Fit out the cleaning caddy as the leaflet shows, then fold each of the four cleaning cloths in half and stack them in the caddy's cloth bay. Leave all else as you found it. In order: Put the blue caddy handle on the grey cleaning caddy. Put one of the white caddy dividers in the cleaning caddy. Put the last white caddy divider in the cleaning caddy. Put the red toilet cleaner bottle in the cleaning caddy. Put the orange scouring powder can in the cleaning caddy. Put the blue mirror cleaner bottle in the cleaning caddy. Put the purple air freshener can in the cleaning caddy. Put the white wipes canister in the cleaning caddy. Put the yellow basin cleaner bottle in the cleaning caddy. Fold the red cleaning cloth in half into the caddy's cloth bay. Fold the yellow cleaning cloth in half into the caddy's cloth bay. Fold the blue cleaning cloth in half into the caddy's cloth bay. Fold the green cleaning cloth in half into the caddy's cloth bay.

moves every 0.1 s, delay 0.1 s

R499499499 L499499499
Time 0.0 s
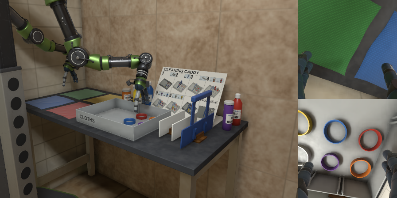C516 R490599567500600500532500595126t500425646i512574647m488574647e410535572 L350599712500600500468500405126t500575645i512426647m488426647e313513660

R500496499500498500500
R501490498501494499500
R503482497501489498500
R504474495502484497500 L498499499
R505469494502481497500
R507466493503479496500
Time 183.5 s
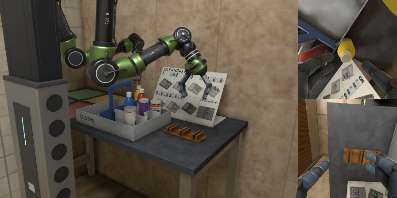C516 R548567498500600500412500548066t500458645i512541646m488541646e458538472 L485574615500600500515500599052t500536646i512466646m488466647e407535558

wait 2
L499502500t500496500i500504500m500505500
L499506500t500495500i500505500
L500511499t500495500
L500515499500499499500t500493499i500505500m500505499
L500517499t500499500i500502500m500501500
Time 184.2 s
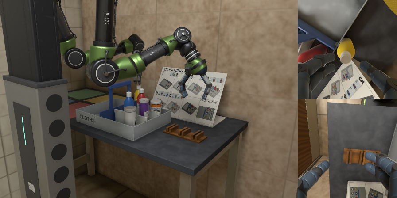C516 R548567498500600500412500548066t500458645i512541646m488541646e458538472 L485576616500600500515500599045t500532646i512469646m488470647e407535558

L499517499
L499516500m500499500
L499513500t500501500
L499511500
L499507500
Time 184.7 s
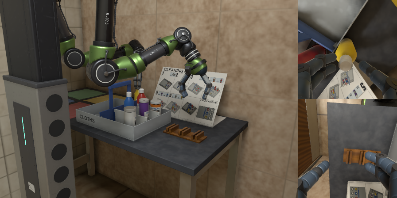C516 R548567498500600500412500548066t500458645i512541646m488541646e458538472 L485583615500600500514500599042t500530646i512471646m488471647e406536558

L499504499
hold
L499500499
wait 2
Lt500495500i500505500m500505500
hold
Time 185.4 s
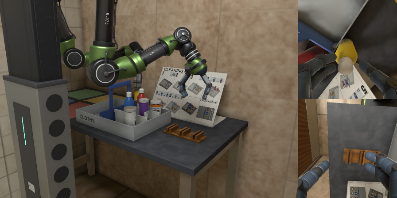C516 R548567498500600500412500548066t500458645i512541646m488541646e458538472 L485585615500600500514500599042t500530646i512471646m488471647e406536558

Lt500495500m500505500
Lt500495500i500505500m500505500
Lt500495500i500505500m500505500
Lt500495500m500505500
Lt500495500i500505500m500505500
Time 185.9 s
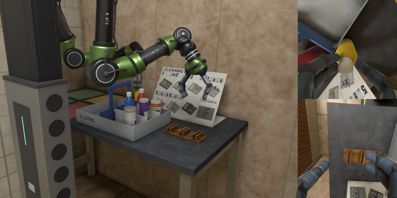C516 R548567498500600500412500548066t500458645i512541646m488541646e458538472 L485585615501600500514500599028t500523646i512478646m488478647e406536558

Lt500495500i500505500m500505500
Lt500495500i500505500m500505500
Lt500499500i500499500m500502500
Lt500490496i500507497m500508497
Lt500481491i500515494m500515494
Lt500477488i500519492m500518492
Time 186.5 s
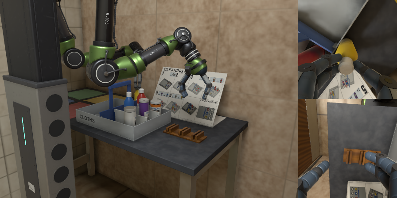C516 R548567498500600500412500548066t500458645i512541646m488541646e458538472 L485585615500600500514500599017t500517645i512482646m488483647e406536558

Lt500483492i500515495m500515494
Lt500483493
hold
Li500516494
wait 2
Lt500482492m500516494
Lt500481492i500516494
L499498500t500481491i500517493m500517493
Lt500480491
Li500518493m500518493
Lt500479490
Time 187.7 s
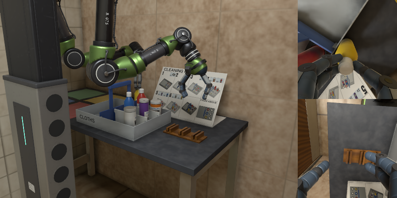C516 R548567498500600500412500548066t500458645i512541646m488541646e458538472 L485585615500600500514500599015t500516645i512483646m488484646e406536558

Lm500518492
Lt500478490i500519493m500519492
Lt500478489i500519492
Lt500477489i500520492
Lm500520491
Lt500476488
Li500521491m500521491
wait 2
L499496499
L499494499
